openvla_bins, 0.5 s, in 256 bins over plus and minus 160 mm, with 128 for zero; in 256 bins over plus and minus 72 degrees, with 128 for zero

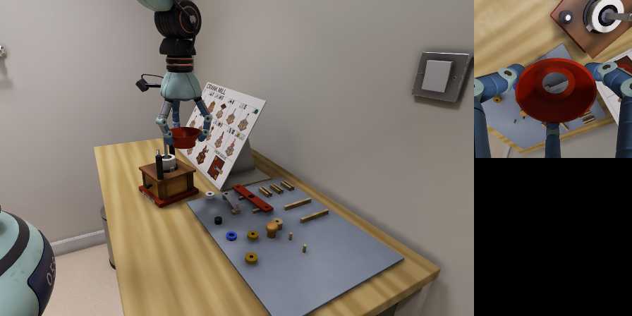R -131 -56 687, -3 92 38, 56 -30 77, 72, tips 0 -43 146, 39 23 147, -38 22 146. Base. Camera 428, 3 -92 -39

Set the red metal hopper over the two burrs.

80 94 181 128 122 125 103 128 128 128 128 128 128 128 128 128 128 128 128
